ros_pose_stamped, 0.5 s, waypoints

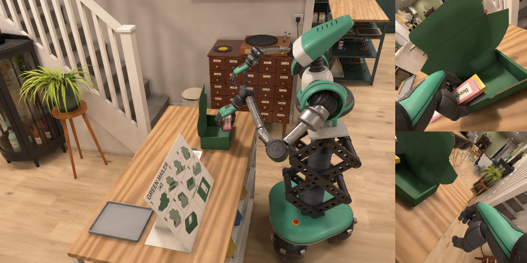R 440 -279 998, -1 1 -100, 100 9 -1, 41, tips 15 19 124, 21 75 126, 4 74 125, -13 76 122, -27 77 110. L 501 78 939, -1 -8 -100, -100 -2 1, 43, tips 16 -18 124, 21 -76 125, 4 -76 125, -12 -76 122, -27 -74 110. Base. Camera 394 1587 1884, 15 -82 -55, -99 -13 -6
right_pose: {position: {x: 0.4405, y: -0.2787, z: 0.9984}, orientation: {x: -0.676, y: -0.737, z: 0.000, w: 0.005}}
right_gripper: {position: 0.0407}
right_thumb: {thumb_x: 0.0152, thumb_y: 0.0189, thumb_z: 0.1241}
right_index: {index_x: 0.0207, index_y: 0.0749, index_z: 0.1257}
right_middle: {middle_x: 0.0041, middle_y: 0.0744, middle_z: 0.1253}
right_ring: {ring_x: -0.0130, ring_y: 0.0755, ring_z: 0.1219}
right_little: {little_x: -0.0271, little_y: 0.0774, little_z: 0.1096}
left_pose: {position: {x: 0.5011, y: 0.0775, z: 0.9391}, orientation: {x: 0.714, y: -0.699, z: 0.026, w: 0.033}}
left_gripper: {position: 0.0433}
left_thumb: {thumb_x: 0.0160, thumb_y: -0.0180, thumb_z: 0.1242}
left_index: {index_x: 0.0210, index_y: -0.0763, index_z: 0.1252}
left_middle: {middle_x: 0.0042, middle_y: -0.0762, middle_z: 0.1245}
left_ring: {ring_x: -0.0122, ring_y: -0.0762, ring_z: 0.1217}
left_little: {little_x: -0.0272, little_y: -0.0739, little_z: 0.1096}
base: {forward: 0.0000, left: 0.0000, turn_left: 0.000}

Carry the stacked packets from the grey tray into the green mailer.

right_pose: {position: {x: 0.4399, y: -0.2779, z: 0.9989}, orientation: {x: -0.676, y: -0.737, z: 0.000, w: 0.005}}
right_gripper: {position: 0.0406}
right_thumb: {thumb_x: 0.0152, thumb_y: 0.0185, thumb_z: 0.1242}
right_index: {index_x: 0.0207, index_y: 0.0747, index_z: 0.1257}
right_middle: {middle_x: 0.0041, middle_y: 0.0740, middle_z: 0.1255}
right_ring: {ring_x: -0.0130, ring_y: 0.0754, ring_z: 0.1219}
right_little: {little_x: -0.0272, little_y: 0.0774, little_z: 0.1097}
left_pose: {position: {x: 0.5490, y: 0.0092, z: 0.9039}, orientation: {x: 0.711, y: -0.701, z: 0.030, w: 0.032}}
left_gripper: {position: 0.0286}
left_thumb: {thumb_x: 0.0165, thumb_y: -0.0320, thumb_z: 0.1216}
left_index: {index_x: 0.0207, index_y: -0.0687, index_z: 0.1240}
left_middle: {middle_x: 0.0044, middle_y: -0.0715, middle_z: 0.1231}
left_ring: {ring_x: -0.0128, ring_y: -0.0746, ring_z: 0.1209}
left_little: {little_x: -0.0272, little_y: -0.0737, little_z: 0.1097}
base: {forward: -0.0001, left: -0.0004, turn_left: 0.000}
